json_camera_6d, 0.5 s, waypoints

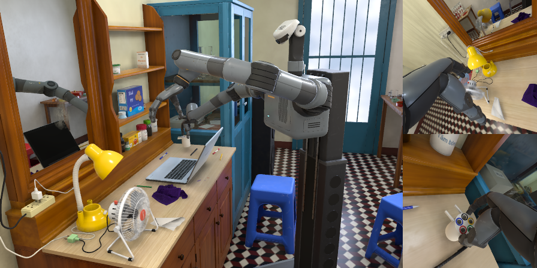R -104 8 2267, 4 96 27, -37 -24 90, 32, tips 17 13 124, 26 77 125, 6 45 63, -14 43 56. L -137 -69 1330, 3 96 28, 96 -11 27, 96, tips 17 13 122, 29 -106 123, 6 -107 125, -18 -107 121. Base. Camera 741, -3 -96 -28
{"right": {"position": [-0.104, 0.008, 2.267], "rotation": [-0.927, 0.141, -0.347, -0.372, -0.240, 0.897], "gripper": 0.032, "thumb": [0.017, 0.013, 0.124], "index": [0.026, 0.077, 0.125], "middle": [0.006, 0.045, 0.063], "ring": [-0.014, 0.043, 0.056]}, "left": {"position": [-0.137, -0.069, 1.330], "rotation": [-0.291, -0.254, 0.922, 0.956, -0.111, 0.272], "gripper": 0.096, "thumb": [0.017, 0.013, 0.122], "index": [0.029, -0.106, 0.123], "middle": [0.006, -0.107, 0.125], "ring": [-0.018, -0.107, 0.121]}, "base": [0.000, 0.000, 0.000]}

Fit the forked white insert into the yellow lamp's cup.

{"right": {"position": [-0.142, 0.041, 2.200], "rotation": [-0.933, 0.149, -0.327, -0.356, -0.261, 0.897], "gripper": 0.017, "thumb": [0.020, 0.030, 0.121], "index": [0.025, 0.062, 0.122], "middle": [0.006, 0.045, 0.063], "ring": [-0.013, 0.043, 0.056]}, "left": {"position": [-0.137, -0.069, 1.330], "rotation": [-0.291, -0.255, 0.922, 0.956, -0.110, 0.272], "gripper": 0.096, "thumb": [0.017, 0.013, 0.122], "index": [0.029, -0.106, 0.123], "middle": [0.006, -0.107, 0.125], "ring": [-0.018, -0.107, 0.121]}, "base": [0.000, 0.000, 0.000]}
